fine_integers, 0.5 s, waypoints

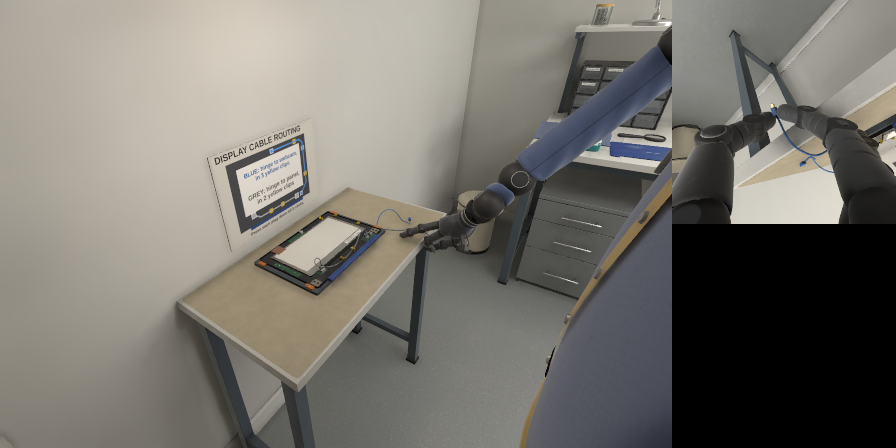R 617 -542 792, 60 -6 -80, 56 74 36, 52, tips 0 -22 176, 15 0 171, -15 103 172. Base. Camera 164 330 1468, 61 -59 -52, -72 -70 -5
61661,-54235,79218,9263,23385,2292,5185,0,-2237,17630,1517,45,17056,-1517,10350,17184,0,0,0

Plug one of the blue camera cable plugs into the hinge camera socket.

61658,-54237,79217,9264,23383,2293,3164,0,-889,17627,1517,-129,17065,-1517,10388,17121,-1,1,-1
